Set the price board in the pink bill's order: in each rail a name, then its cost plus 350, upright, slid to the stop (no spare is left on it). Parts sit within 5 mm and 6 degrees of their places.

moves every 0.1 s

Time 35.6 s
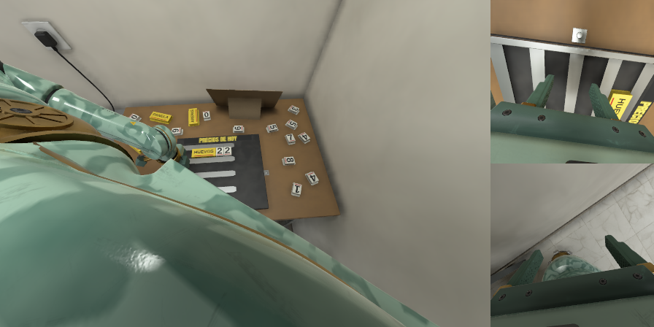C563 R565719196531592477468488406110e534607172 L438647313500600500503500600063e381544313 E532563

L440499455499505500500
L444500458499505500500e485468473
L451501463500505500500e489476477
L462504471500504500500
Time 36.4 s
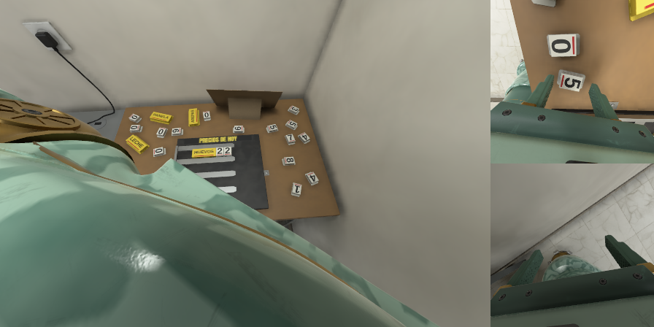C563 R565719196531592477468488406110e534608172 L404650288501600500513500599063e374531300 E532563

hold
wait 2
L500500501
hold
hold
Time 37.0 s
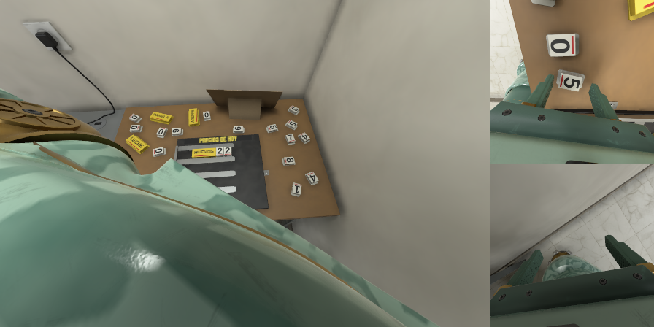C563 R565719196531592477468488406110e534608172 L404650288500600500513500599063e374531300 E532563

hold
L502507498
L504513497
L503512498
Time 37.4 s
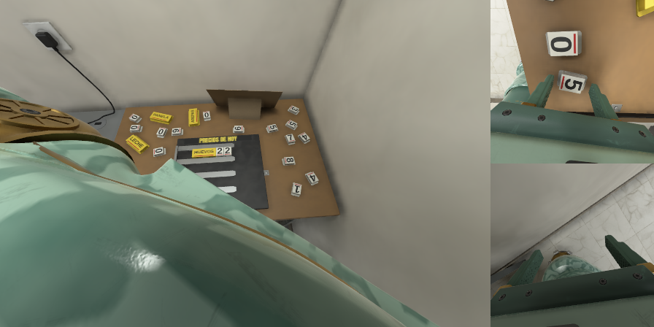C563 R565719196531592477468488406110e534608172 L405653288500600500513500599063e374534302 E532563

L501506499500500501460
L501502499500500500460
L501500499500500500460
L500500500500500500461
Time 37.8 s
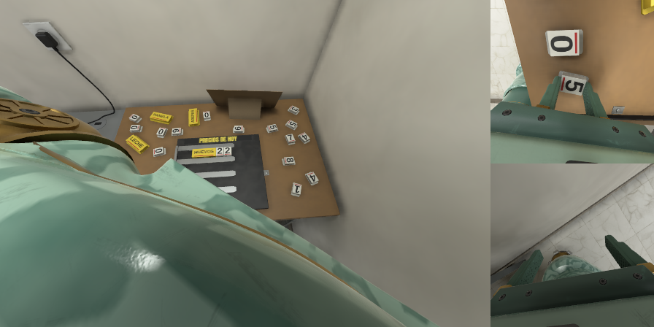C563 R565719196531592477468488406110e534608172 L405655287500600500513500599039e375536304 E532563

L500498500e502498502
L500487500
L502477502
L511475513501498500500
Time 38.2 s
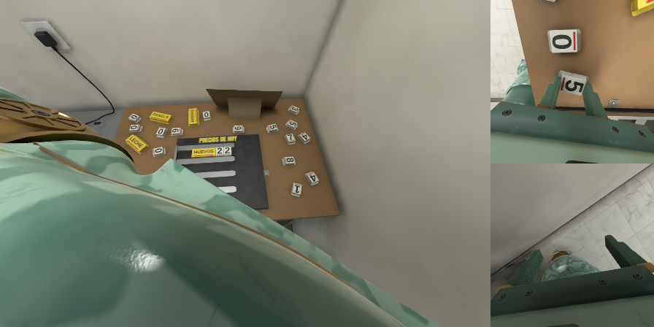C563 R565718196531592477468488406110e534607171 L405649288500600500514500599039e374531302 E532563

L523480524501497500500
L536488535500496500500
L546496541500496500500
L554500543500496500500
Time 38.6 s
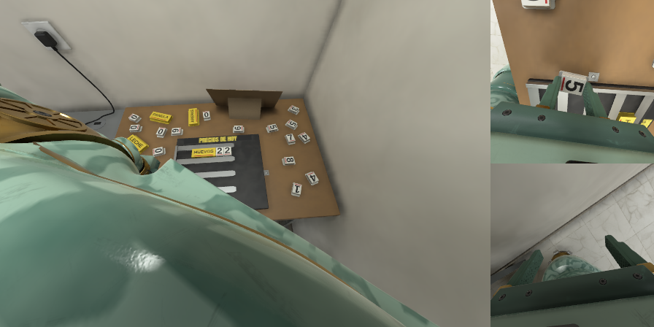C563 R565718196531592477468488406110e534607172 L421643303500600500508500600039e376531304 E532563

L558500542500497500500
L561499540500497500500
L563499538501497500500
L564500537501497500500
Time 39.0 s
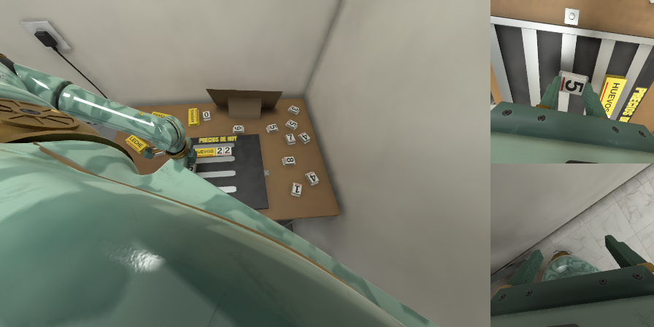C563 R565718196531592477468488406110e534607172 L447643320500600500504500600039e384549317 E532563

L564500535501496500500e544536534
L565500534500496500500
L564499534501496500500
L559499531501496500500
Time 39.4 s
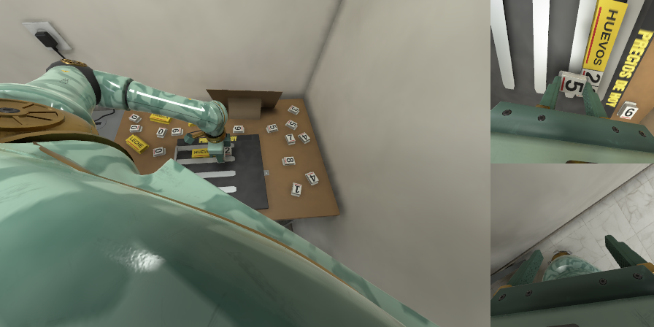C563 R565719196531592477468488406110e534607172 L474644335499600500497500600039e405563330 E532563

L552500528501496500500
L540507522500497499500
L529513516501498499500
L514511509
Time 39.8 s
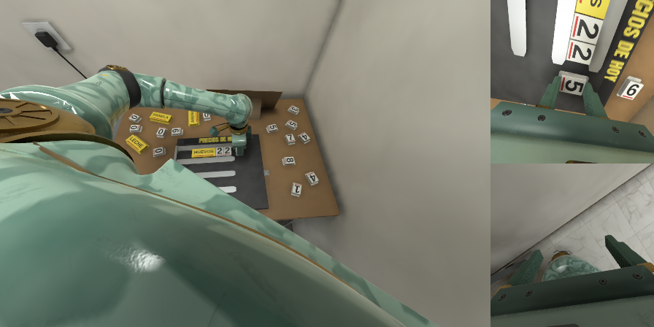C563 R565719196531592477468488406110e534607172 L490647343500600500494500600039e421569336 E532563

L504505503501499500500
hold
hold
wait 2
L499500499
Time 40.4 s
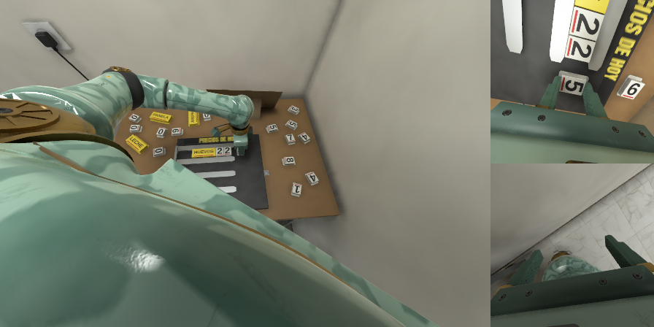C563 R565719196531592477468488406110e534607172 L490648344500600500493500600039e423570336 E532563

L498500499
hold
hold
hold
L499504499
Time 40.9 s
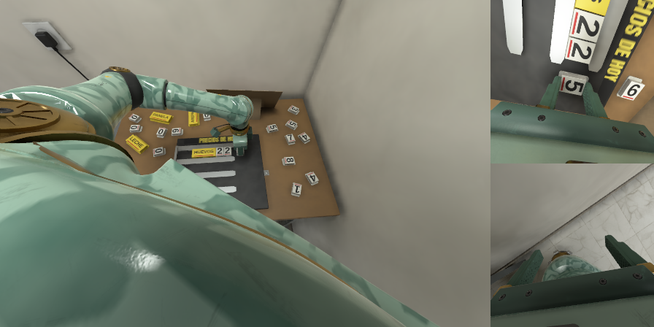C563 R565719196531592477468488406110e534607172 L490648343500600500493500600039e422570336 E532563

L499508499
L498507499
L496504499
L490502499
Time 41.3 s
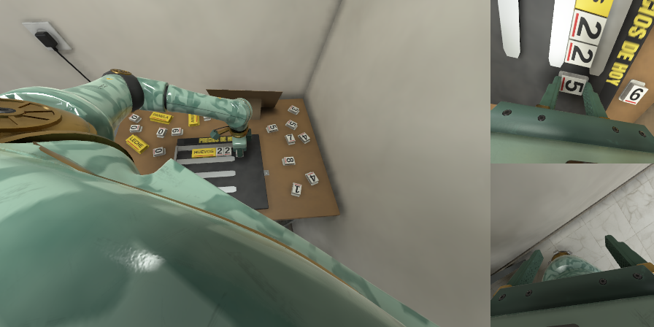C563 R565719196531592477468488406110e534607172 L489650343500600500493500600039e422571335 E532563

L484501499
L479500499
L476499498
L477499498
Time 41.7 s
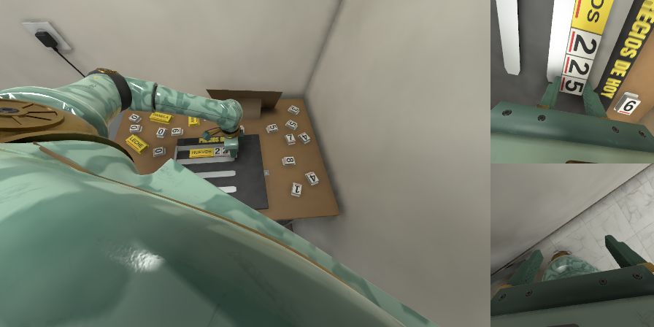C563 R565719196531592477468488406110e534607172 L481651342500600500493500600039e415569333 E532563

L481498498500500500524
L489498499
hold
hold
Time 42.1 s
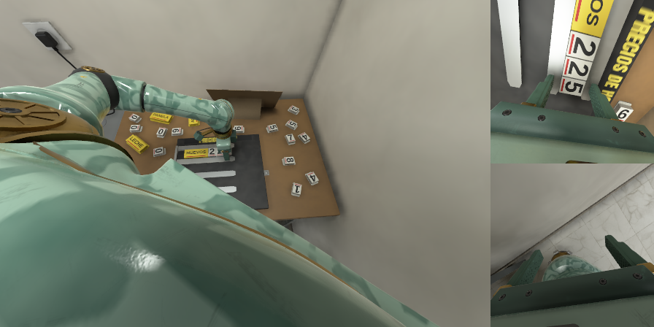C563 R565719196531592477468488406110e534607172 L476651342500600500493500600063e411568332 E532563

L500499501
L500490500
L497483501500499500500
L485489505499494500500
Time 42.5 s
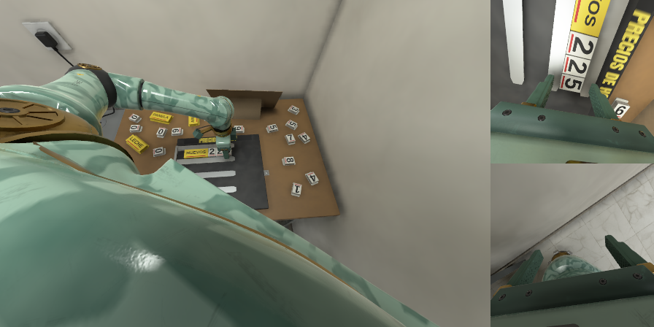C563 R565719196531592477468488406110e534607172 L476648342500600500493500600063e409566332 E532563

L470500510499488500500
L454504514500481500500
L443502518500477500500
L437500520500474500500
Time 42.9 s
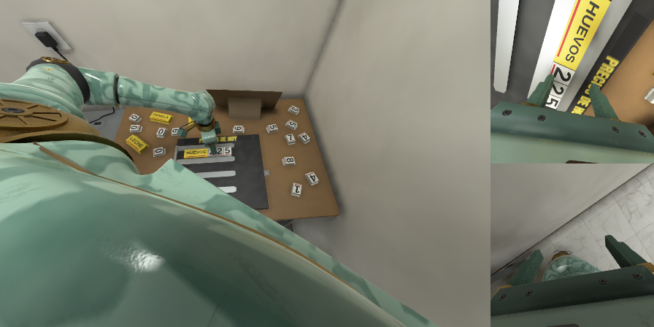C563 R565719196531592477468488406110e534607172 L458647348500600500468500595063e398559327 E532563

L434500521500473500500
L433500521500473501500
L433500521500473501500
L433500521500472500500
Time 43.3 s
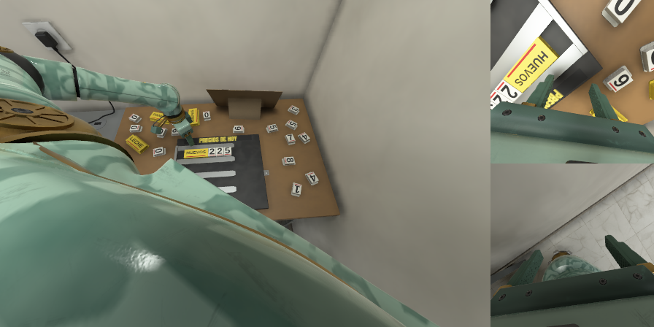C563 R565719196531592477468488406110e534607172 L430647357500600500434500575063e387549319 E532563

L433500521500472500500
L433500521500473500500
L433500522500473501500
L432500521500473501500
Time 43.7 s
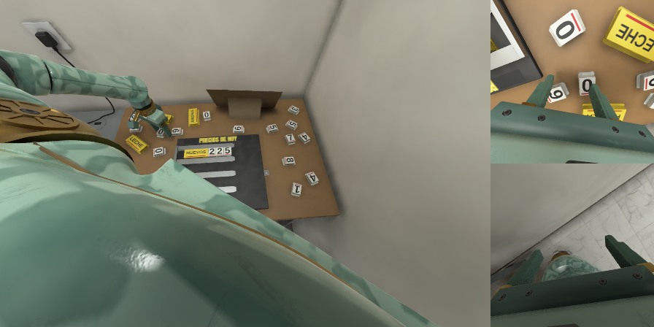C563 R565719196531592477468488406110e534607172 L401647366500600500409501542063e383545316 E532563

L434499521500473501500
L438499519500475501500
L446501517501477501500
L458505513501482501500
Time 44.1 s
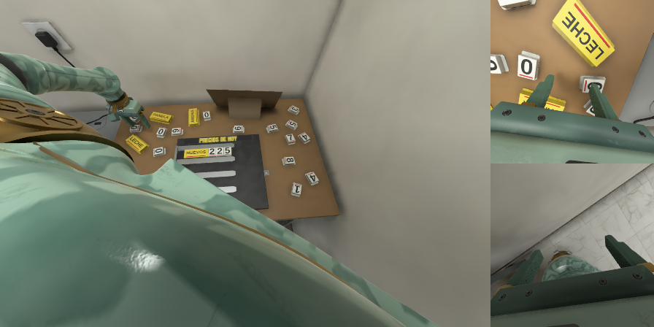C563 R565719196531592477468488406110e534607172 L378647373501600500401501510063e385549317 E532563

L470509509500488501500
L484508504500494501500
hold
hold
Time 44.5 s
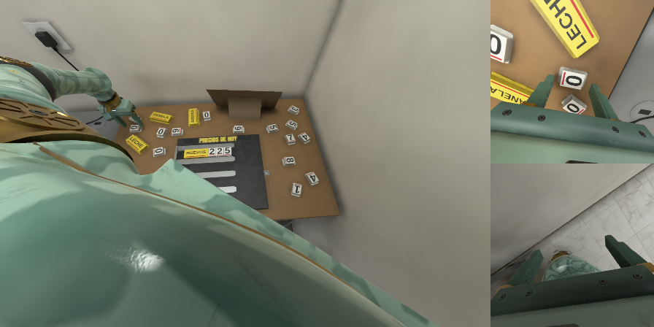C563 R565719196531592477468488406110e534607172 L367650376500600500400500495063e388556319 E532563

hold
hold
hold
L501500501
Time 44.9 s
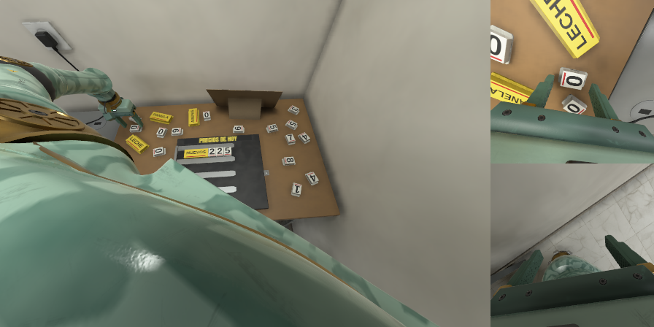C563 R565719196531592477468488406110e534607172 L367650376500600500400500495063e388556319 E532563

hold
hold
hold
L500505498
L500509496
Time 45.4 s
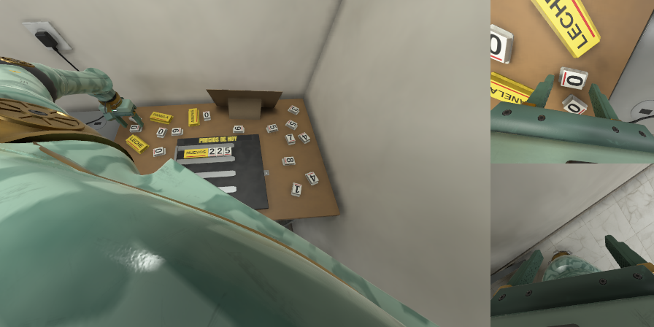C563 R565719196531592477468488406110e534607172 L367650377500600500400500495063e389556320 E532563

L500508497
L500504499500499500460
L500502499500499500460
L500500499500500500460
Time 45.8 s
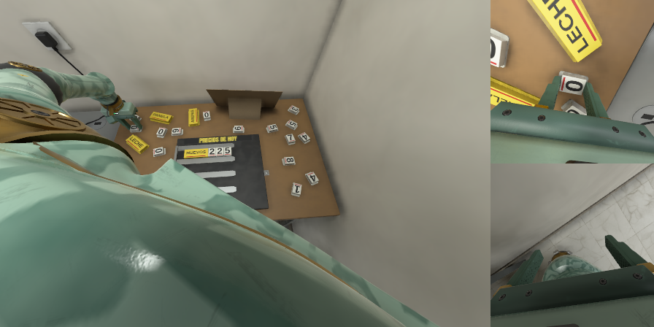C563 R565719196531592477468488406110e534607172 L367653376500600500400500494039e390558320 E532563

L500500500500500500490
L500498500500500500490
L500487500500500500490
L502476500500501500500
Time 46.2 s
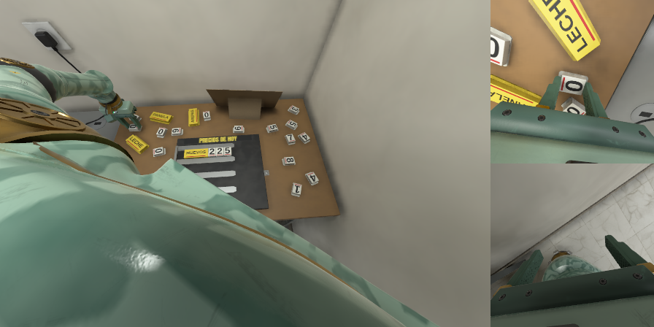C563 R565719196531592477468488406110e534607172 L367651375500600500400500494039e388556319 E532563

L515475496500506500500
L531481492500511499500
L546490488499516499500
L557496485499520499500
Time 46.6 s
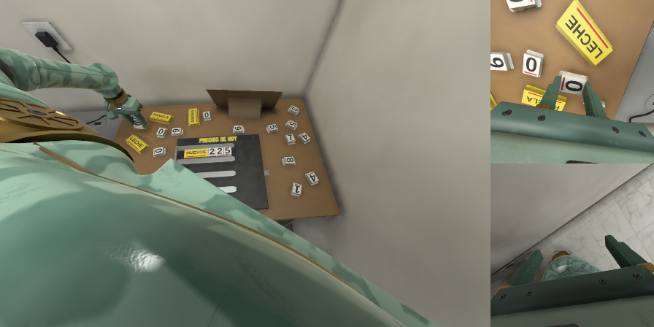C563 R565719196531592477468488406110e534607172 L382643372500600500401500513039e383545315 E532563

L564499483500523499500
L567499482500524499500
L568499482499525499500
L568500482499525499500
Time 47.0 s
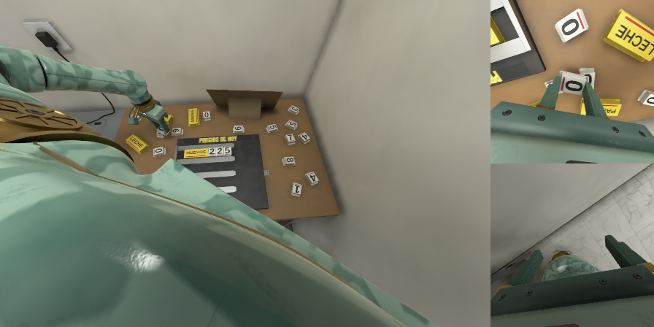C563 R565719196531592477468488406110e534607172 L406643365500600500409500542039e382543315 E532563

L568500482500524500500
L568500482500524500500
L568499482500524499500
L567499482500525499500
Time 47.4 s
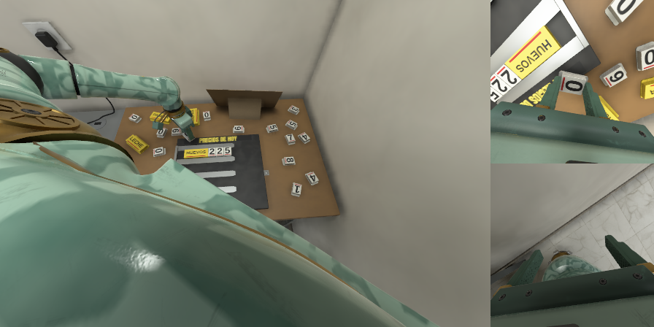C563 R565719196531592477468488406110e534607172 L438643357500600500433500575039e387551320 E532563

L567500482500524500500e527525520
L568500482500524500500
L568499482500524500500
L566499481500524499500
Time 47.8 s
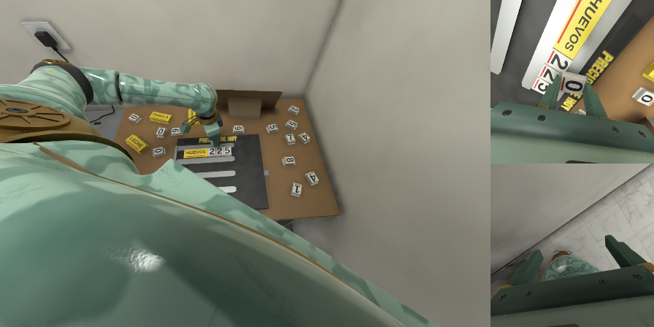C563 R565719196531592477468488406110e534607172 L466643349500600500464500593039e400562328 E532563

L561499483500523499500
L554501485500520500500
L543507488500515500500
L531513491500511500500
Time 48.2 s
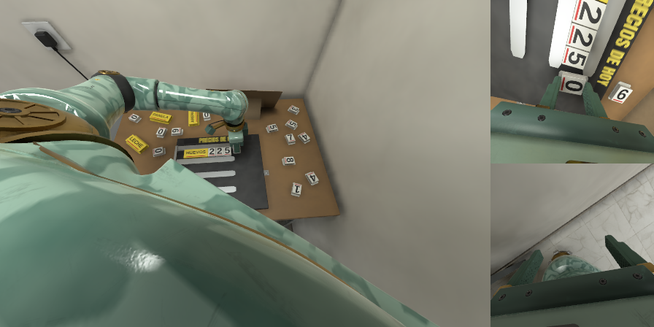C563 R565719196531592477468488406110e534607172 L487645344500600500489500599039e417571333 E532563

L516510495500506499500
hold
hold
L499500500500500500500
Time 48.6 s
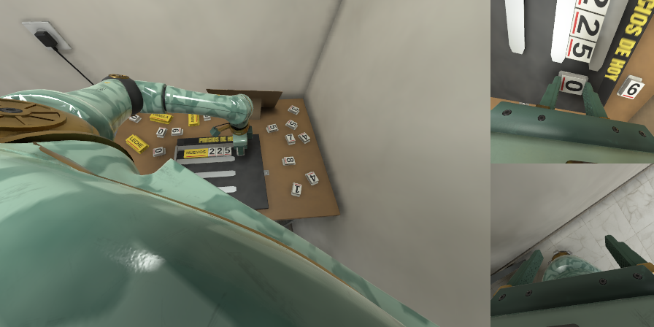C563 R565719196531592477468488406110e534607172 L490647343501600500493500600039e421573334 E532563

L500501500
L500505500
L499509500
L497509499
